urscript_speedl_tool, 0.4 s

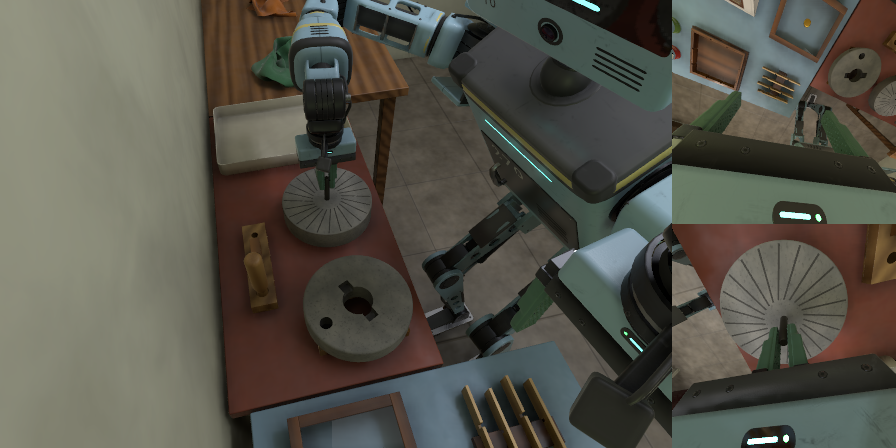R -25 651 619, 0 100 0, -98 0 -22, 11. L 182 325 98, 0 100 0, -42 0 91, 110. Base. Camera 751, -1 79 61, 100 1 0

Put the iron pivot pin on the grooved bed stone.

speedl(in_tool([0.000, 0.000, 0.027, 0.00, 0.00, 0.00]), a=5) # right
rq_move(255) # right
speedl(in_tool([0.000, 0.000, 0.000, 0.00, 0.00, 0.00]), a=5) # left
rq_move(0) # left
set_base([0.000, 0.000, 0.000])
